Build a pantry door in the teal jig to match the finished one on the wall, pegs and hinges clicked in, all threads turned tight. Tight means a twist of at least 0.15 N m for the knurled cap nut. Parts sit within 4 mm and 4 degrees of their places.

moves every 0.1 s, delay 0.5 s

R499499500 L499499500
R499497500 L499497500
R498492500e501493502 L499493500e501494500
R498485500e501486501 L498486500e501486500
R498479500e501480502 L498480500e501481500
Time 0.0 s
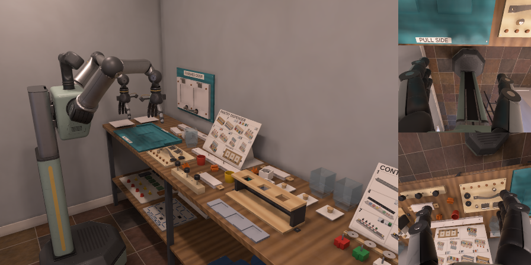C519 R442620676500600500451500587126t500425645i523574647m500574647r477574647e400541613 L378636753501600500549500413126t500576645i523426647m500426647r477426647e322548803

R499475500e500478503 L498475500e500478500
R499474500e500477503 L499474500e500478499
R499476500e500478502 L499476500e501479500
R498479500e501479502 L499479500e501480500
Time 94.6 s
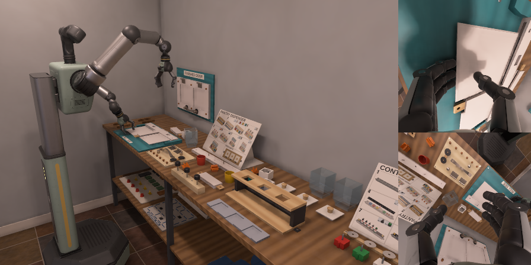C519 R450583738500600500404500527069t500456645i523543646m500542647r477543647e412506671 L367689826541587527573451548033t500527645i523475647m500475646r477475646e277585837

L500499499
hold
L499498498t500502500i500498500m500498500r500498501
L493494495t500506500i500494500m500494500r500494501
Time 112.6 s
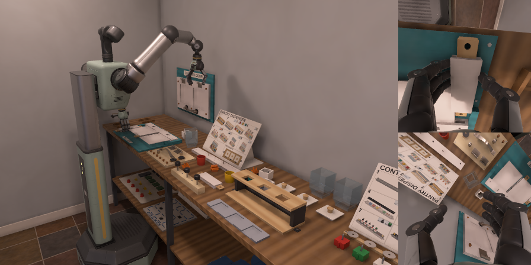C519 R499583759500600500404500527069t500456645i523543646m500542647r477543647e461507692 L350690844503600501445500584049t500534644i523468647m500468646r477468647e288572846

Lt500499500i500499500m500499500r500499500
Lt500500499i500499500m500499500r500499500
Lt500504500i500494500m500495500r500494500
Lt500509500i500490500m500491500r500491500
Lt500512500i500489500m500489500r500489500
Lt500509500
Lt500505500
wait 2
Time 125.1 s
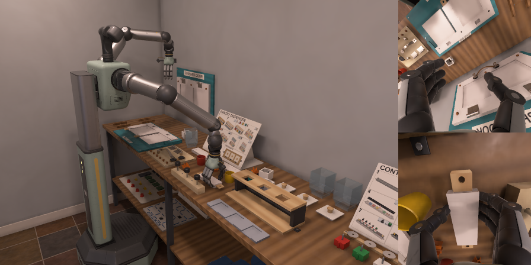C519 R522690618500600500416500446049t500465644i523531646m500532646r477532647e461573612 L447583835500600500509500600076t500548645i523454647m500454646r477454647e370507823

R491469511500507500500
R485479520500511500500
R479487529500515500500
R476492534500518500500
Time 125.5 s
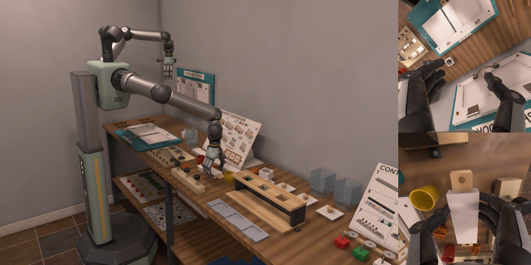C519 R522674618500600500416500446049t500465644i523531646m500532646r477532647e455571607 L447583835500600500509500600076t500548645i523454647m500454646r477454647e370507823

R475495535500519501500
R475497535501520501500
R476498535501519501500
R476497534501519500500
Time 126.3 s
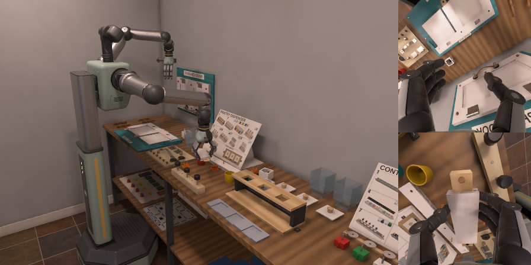C519 R507664639500600500401500484049t500465644i523531646m500532646r477532647e448571602 L447583835500600500509500600076t500548645i523454647m500454646r477454647e370507823

R475497534501519500500
R475497534500519501500
R475497534500519501500
R476497535501519500500
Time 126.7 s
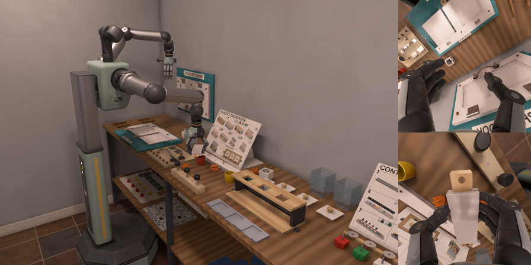C519 R497663654500600500401500512049t500465644i523531646m500532646r477532647e450570603 L447583835500600500509500600076t500548645i523454647m500454646r477454647e371507823

R475497535501520500500
R475497534500520500500e524495523 Le503501499
R476497534500519500500
R477496534500519500500
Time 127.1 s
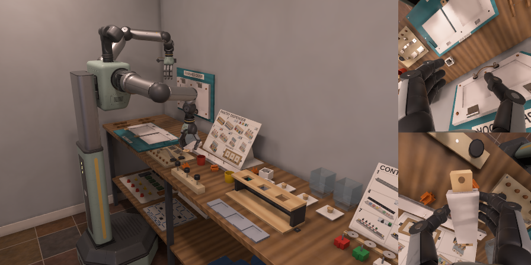C519 R487662669500600500408500539049t500465644i523531646m500532646r477532647e455570606 L447583835500600500509500600076t500548645i523454647m500454646r477454647e371507823

R475497533500519501500
R475497534501519501500
R475497535501519500500e525491541 Le504501499
R475497534500519500500e525488546
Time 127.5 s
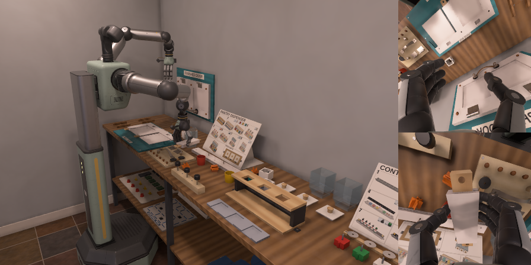C519 R476661686501600500426501567049t500465644i523531646m500532646r477532647e467568618 L447583835500600500509500600076t500548645i523454647m500454646r477454647e371507823

R476497534500519500500e522490549
R476497533500519501500e518489549
R476497534500519500500e516487552
R476497533500519500500e512490552
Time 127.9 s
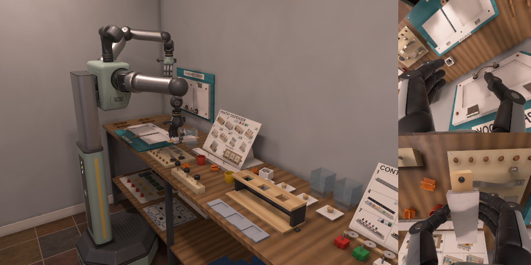C519 R467661699500600500444500583049t500465644i523531646m500532646r477532647e475567629 L447583835500600500509500600076t500548645i523454647m500454646r477454647e370507823

R478497530500518500500e507494548
R484498522501513500500
R492499510501506500500
R497499502
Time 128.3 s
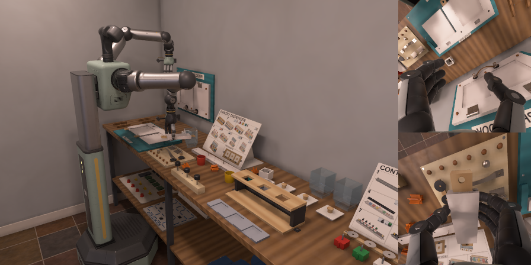C519 R456660716500600500473500596049t500465644i523531646m500532646r477532647e486561656 L447583835500600500509500600076t500548645i523454647m500454646r477454647e370507823

hold
hold
hold
B500500501
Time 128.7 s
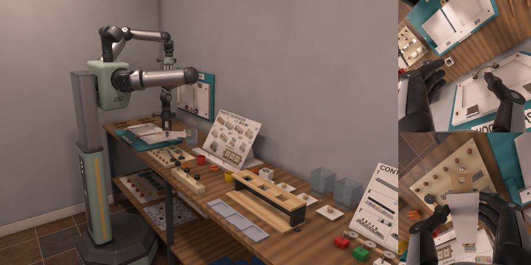C519 R449659726500600500492500600049t500465644i523531646m500532646r477532647e488560671 L447584835500600500509500600076t500548645i523454647m500454646r477454647e370507823

B495499507
B486496520
B477492534
B468489547
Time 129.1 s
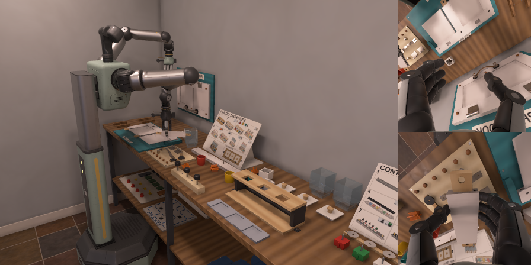C519 R449659726500600500492500600049t500465644i523531646m500532646r477532647e488560671 L447583835500600500509500600076t500548645i523454647m500454646r477454647e370507823

B461487558
B456486566
B453484571
B451483573
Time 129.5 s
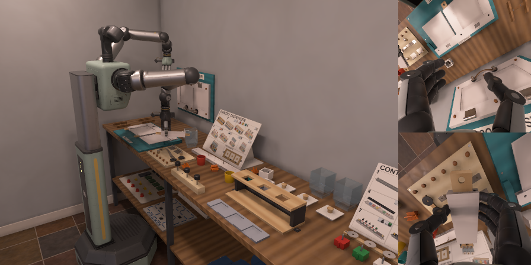C519 R446660727499600500486500599049t500465644i523531646m500532646r477532647e487560674 L437584836499600500503500600076t500548645i523454647m500454646r477454647e360507820

B453483571
B456484567
B461486560
B467489551
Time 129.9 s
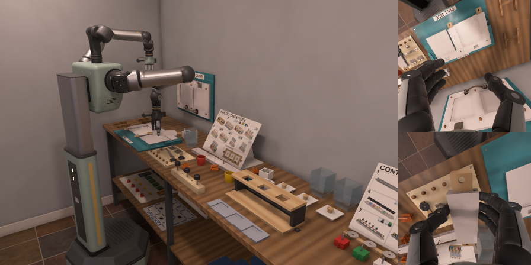C519 R429659728500600500467500595049t500465644i523531646m500532646r477532647e481560685 L399583833500600500484500599076t500548645i523454647m500454646r477454647e328507803

B475492538
B483495525
B492498512
hold
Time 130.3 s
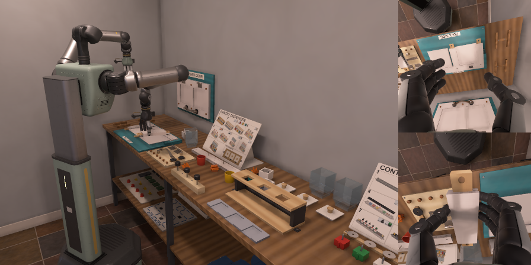C519 R414659726500600500449500586049t500465644i523531646m500532646r477532647e473560694 L363583822500600500464500593076t500548645i523454647m500454646r477454647e300507779

R500499500
hold
hold
hold
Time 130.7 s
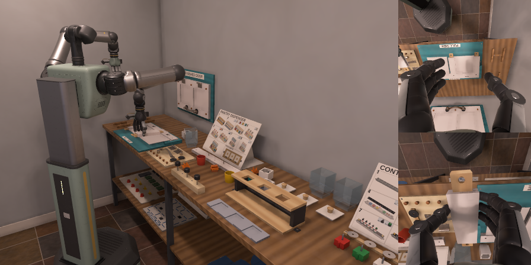C519 R408659724500600500442500581049t500465644i523531646m500532646r477532647e469560697 L349583816500600500457500590076t500548645i523454647m500454646r477454647e291507769

R494501508 L498499497
R491506521 L499500499
R488512532500501500500
R486516536
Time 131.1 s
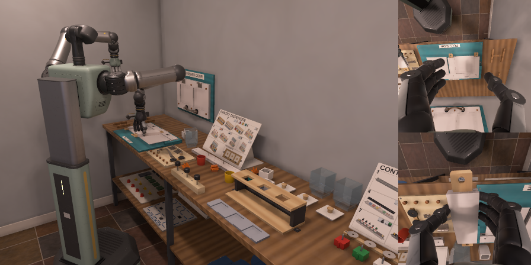C519 R408659725500600500442500581049t500465644i523531646m500532646r477532647e469560697 L350584817500600500457500590076t500548645i523454647m500454646r477454647e290507768

R487521530500501499500
R491525520
R495525509
R498523503e495514506
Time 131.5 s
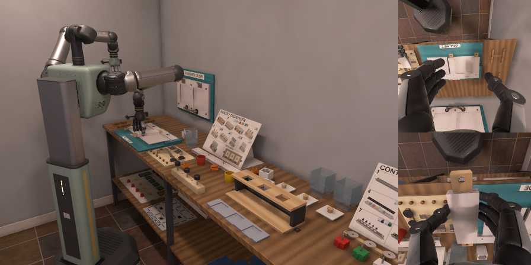C519 R405661730500600500442500582049t500465644i523531646m500532646r477532647e467560701 L349583816500600500457500590076t500548645i523454647m500454646r477454647e290507768

R500518500e496509504
R500513500
R499506499
hold
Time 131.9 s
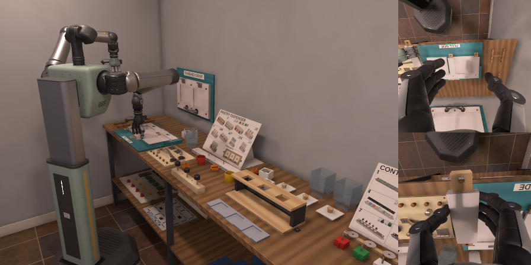C519 R401672742501600499443501582049t500465644i523531646m500532646r477532647e460567712 L349584817500600500457500590076t500548645i523454647m500454646r477454647e290507768

hold
hold
R505509500501501498500
R509519501501502497500
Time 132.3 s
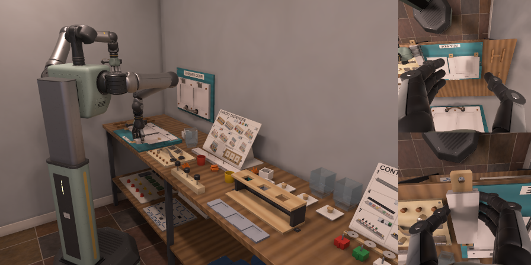C519 R401679743501600500443501582049t500465644i523531646m500532646r477532647e458572714 L349584817500600500457500590076t500548645i523454647m500454646r477454647e290507768

R508522501500502497500
R506519500500502497500
R502515500
R499511500
R497505503
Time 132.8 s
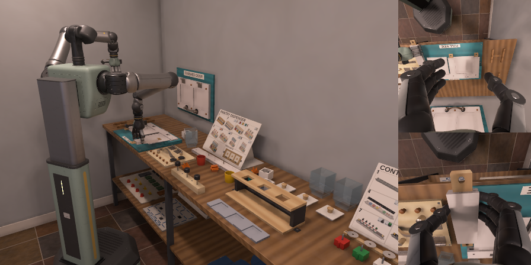C519 R402682743502600501444501583049t500465644i523531646m500532646r477532647e457575714 L349584817500600500457500590076t500548645i523454647m500454646r477454647e290507768

R495501505
R494499506
R495499506
R497499504
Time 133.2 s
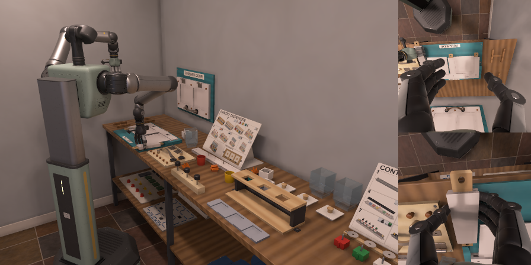C519 R404690744505600500446503584049t500465644i523531646m500532646r477532647e456579715 L349584817500600500457500590076t500548645i523454647m500454646r477454647e290507768

hold
hold
hold
hold
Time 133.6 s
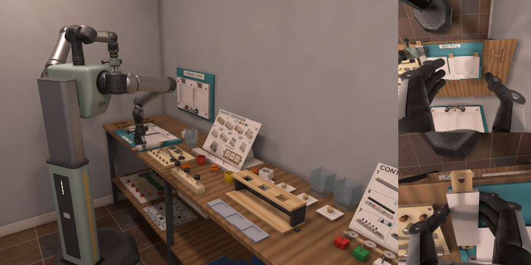C519 R403691746505600500446503584049t500465644i523531646m500531646r477531647e454580717 L349584817500600500457500590076t500548645i523454647m500454646r477454647e290507768

hold
R501500499
Rt500526493r500484496
hold
hold
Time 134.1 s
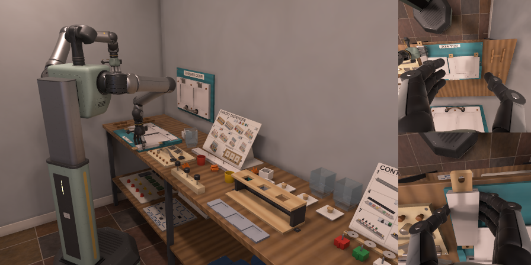C519 R402691747505600500446502584049t500465644i523531646m500531646r477531647e453580718 L349584817500600500457500590076t500548645i523454647m500454646r477454647e290507768

R504499502500499500500
R508499506500498500500
R510499508e501495500
R511499509
R508499508
R505499506
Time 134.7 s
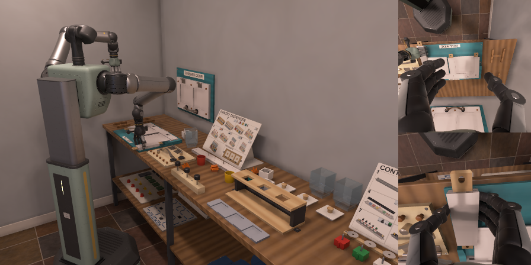C519 R403691747505600500446503584049t500465644i523531646m500531646r477531647e454580718 L349584817500600500457500590076t500548645i523454647m500454646r477454647e290507768

R501499505
R499499505
R499499503
hold
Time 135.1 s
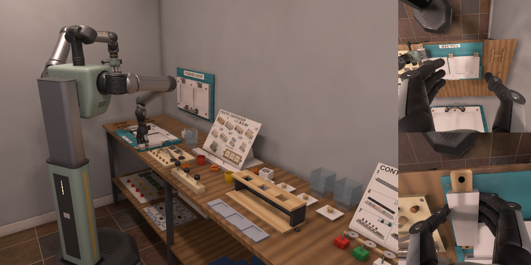C519 R407691751505600500444503583049t500465644i523531646m500531646r477531646e455578717 L349584817500600500457500590076t500548645i523454647m500454646r477454647e290507768

hold
R499499502
R500499505
R500499504
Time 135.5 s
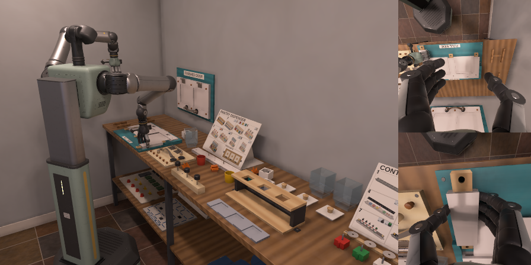C519 R408691753505600500444503583049t500465644i523531646m500531646r477531646e454578718 L349584817500600500457500590076t500548645i523454647m500454646r477454647e290507768

hold
hold
hold
Rt500514498i500492499m500492499r500492499
Rt500499500i500499500m500499500r500499500
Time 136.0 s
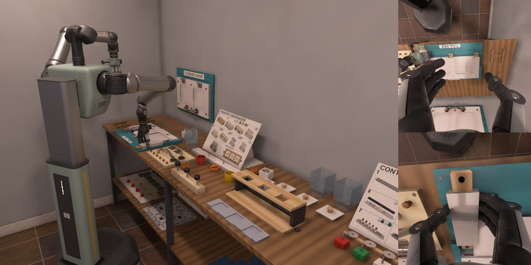C519 R408691754505600500444503583049t500465644i523531646m500531646r477531646e454578718 L349584817500600500457500590076t500548645i523454647m500454646r477454647e290507768

Ri500501500m500501500r500501500
hold
Rt500501500i500501500m500501500r500501500
Rt500500499i500501500m500501500r500501500
Rt500496500i500506500m500505500r500505500
Rt500491500i500511500m500511500r500511500
Rt500487500i500513500m500512500r500513500
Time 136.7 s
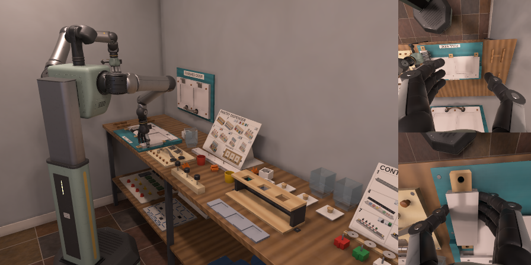C519 R408691755505600500444503583053t500462645i523533646m500533647r477533647e453578718 L349584817500600500457500590076t500548645i523454647m500454646r477454647e290507768

Rt500491500i500509500
Rt500496500r500505500
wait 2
Rm500501500
hold
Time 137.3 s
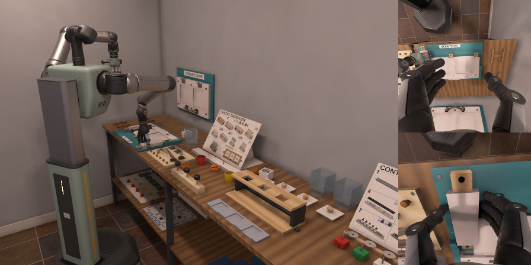C519 R408691755505600500444503583074t500453645i523545646m500544647r477545647e453578718 L349584817500600500457500590076t500548645i523454647m500454646r477454647e290507768

hold
R488498491501500502500
R475497482503500504500
R468496476504500505500e503505496
R465496476504500505500e501504499
R467497486503500504500
R472498500502500503500
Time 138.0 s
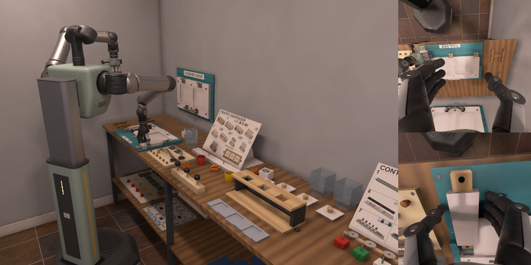C519 R406691754504600501444502583076t500452645i523546646m500546647r477546647e454579718 L349584817500600500457500590076t500548645i523454647m500454646r477454647e290507768

R477499513501500502500
R483500521
R492499519
R503499512
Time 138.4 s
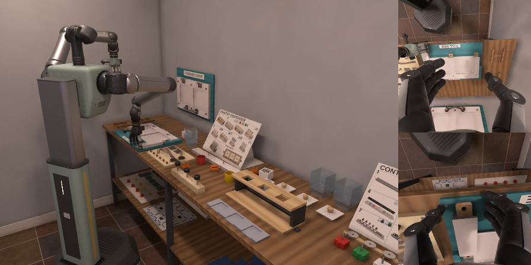C519 R392690746497600507445493583076t500452645i523546646m500546647r477546647e453581718 L349583817500600500457500590076t500548645i523454647m500454646r477454647e290507768

R511499509
R515499509
R517499510e506494496
R517499510
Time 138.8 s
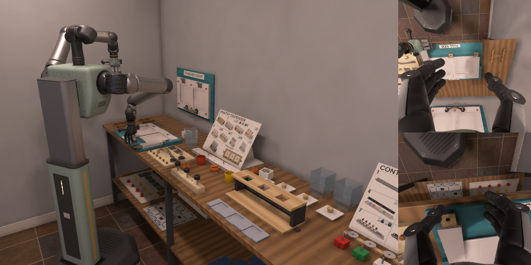C519 R385690753496600507445492583076t500452645i523546646m500546647r477546647e448582723 L349584817500600500457500590076t500548645i523454647m500454646r477454647e290507768

R515499509
R511500507t500500501
R506499503
R502499500
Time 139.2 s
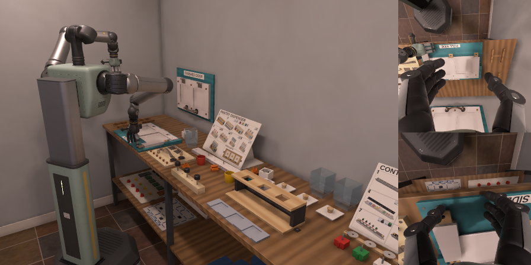C519 R390690757495600507445491583076t500452645i523546646m500546647r477546647e450581721 L349583817500600500457500590076t500548645i523454647m500454646r477454647e290507768

hold
hold
R503500501
R506500503
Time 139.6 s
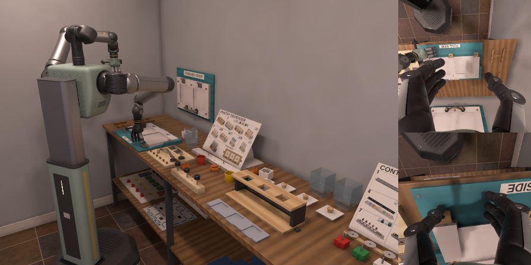C519 R395690761495600507445491583077t500452645i523546646m500546647r477546647e451580720 L349584817500600500457500590076t500548645i523454647m500454646r477454647e290507768

R508499505
R508499505t500500499
R508499504
R508499504
R505499502
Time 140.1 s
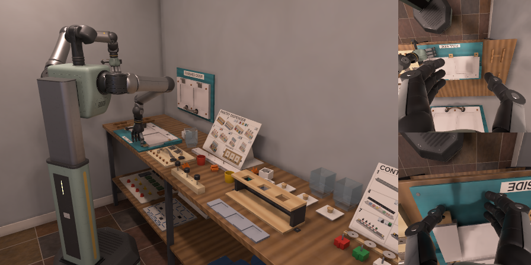C519 R396690761495600507445491583077t500452645i523546646m500546647r477546647e452580720 L349584817500600500457500590076t500548645i523454647m500454646r477454647e290507768

hold
hold
R495495496
R491489494500499500500
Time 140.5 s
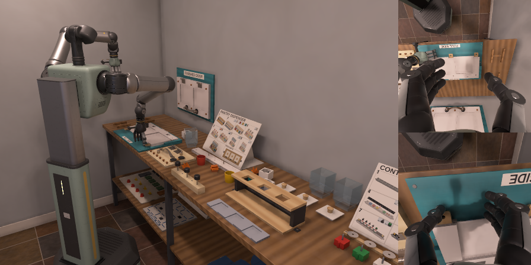C519 R400690764495600507445491583076t500452645i523546646m500546647r477546647e453579719 L349584817500600500457500590076t500548645i523454647m500454646r477454647e290507768

R492474495e502483501
R496460497
R500459498
R504466496500502500500
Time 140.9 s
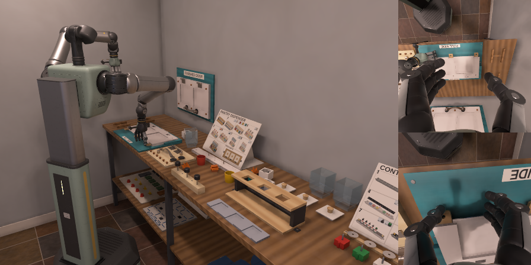C519 R401689764496600507445491583076t500452645i523546646m500546647r477546647e453579718 L349584817500600500457500590076t500548645i523454647m500454646r477454647e290507768

R517478490500506500500
R531488484499511500500
R542494478499515500500e524494468
R547497475499517499500e526494463
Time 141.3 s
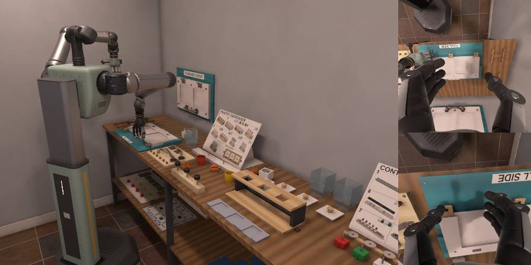C519 R398675763495600508444491582076t500452645i523546646m500546647r477546647e455570718 L349584817500600500457500590076t500548645i523454647m500454646r477454647e290507768

R549499474499518499500e525499459
R548500474499518500500e521500459
R548500475499518500500
R549499476499518500500
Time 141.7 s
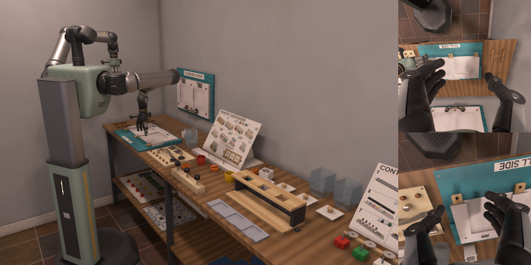C519 R410668757497600508457492590076t500452645i523546646m500546647r477546647e463566707 L349584817500600500457500590076t500548645i523454647m500454646r477454647e290507768

R548500475499517499500
R549499475499517499500
R549498475499518500500
R548498475499518500500
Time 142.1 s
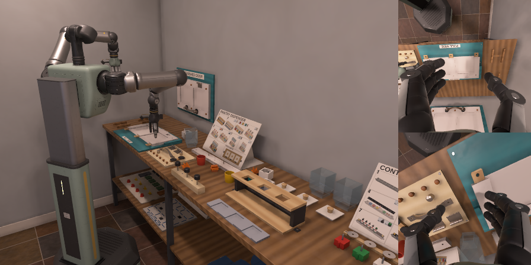C519 R432668745499600507483493598076t500452645i523546646m500546647r477546647e474565688 L350583817500600500457500590076t500548645i523454647m500454646r477454647e289506768

R548499475498518500500e502499468
R548499475498517500500e501498473
R549498476499518500500
R549499475499518500500
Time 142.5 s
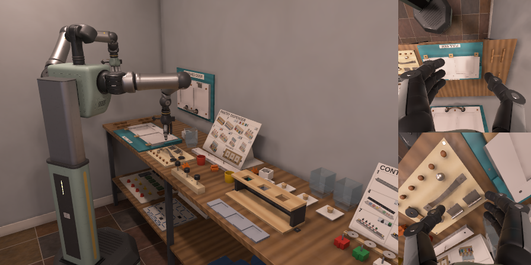C519 R454668735500600506510494599076t500452645i523546646m500546647r477546647e479567668 L350584817500600500457500590076t500548645i523454647m500454646r477454647e289506768

R548500474499518500500
R549498475499518499500
R548498476499518500500
R548499475499518500500
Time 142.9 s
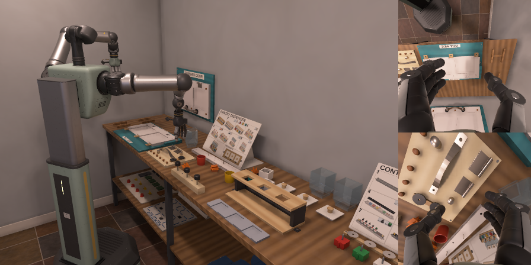C519 R475668724501600504536496593076t500452645i523546646m500546647r477546647e479567654 L350583817500600500457500590076t500548645i523454647m500454646r477454647e290507768

R547499475499517500500
R547499476499517500500e501498504
R545499477499517500500e502497509
R539498480500514500500
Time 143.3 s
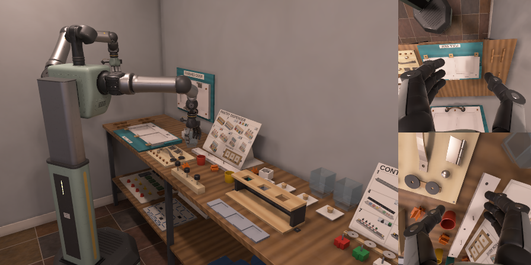C519 R494668714501600502557498582076t500452645i523546646m500546647r477546647e479568647 L350583817500600500457500590076t500548645i523454647m500454646r477454647e290507768

R523498488500508500500
R506498496
hold
hold
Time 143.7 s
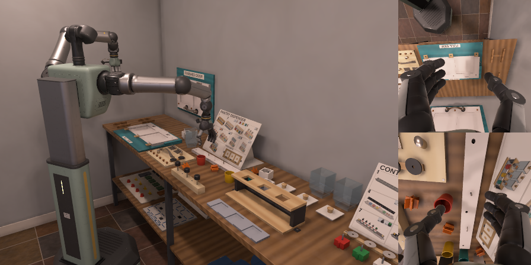C519 R515668703500600501577500564076t500452645i523546646m500546647r477546647e479568645 L350583817500600500457500590076t500548645i523454647m500454646r477454647e290507768

hold
hold
hold
R498499500
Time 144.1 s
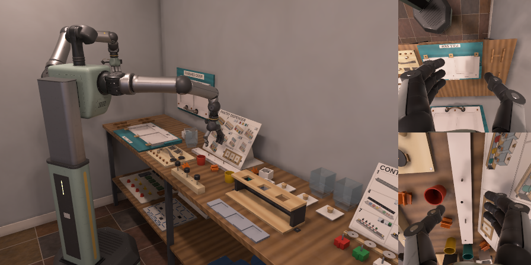C519 R524668699499600500583500556076t500452645i523546646m500546647r477546647e479568647 L350584817500600500457500590076t500548645i523454647m500454646r477454647e290507768

hold
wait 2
R501507492500501500500
R504516483
R505523478
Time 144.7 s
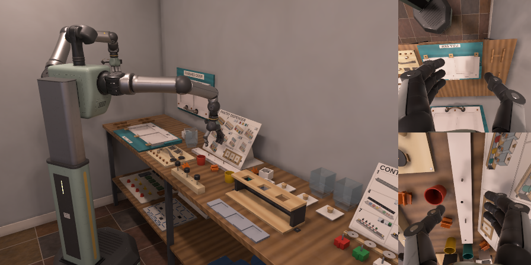C519 R524668699500600500583500556076t500452645i523546646m500546647r477546647e479568647 L350584817500600500457500590076t500548645i523454647m500454646r477454647e290507768

R506527478
R504529484500501499500
R501528492
R499525498
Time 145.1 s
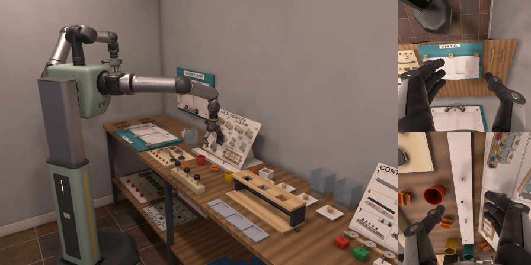C519 R524670697500600500583500556076t500452645i523546646m500546647r477546647e479568647 L349584817500600500457500590076t500548645i523454647m500454646r477454647e290507768

R498522499
R498519499
R499515499
R499508499
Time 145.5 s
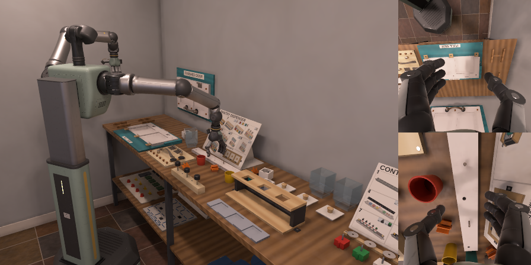C519 R527683689500600500584500555076t500452645i523546646m500546647r477546647e479572646 L350583817500600500457500590076t500548645i523454647m500454646r477454647e290507768

hold
R498498500
hold
hold
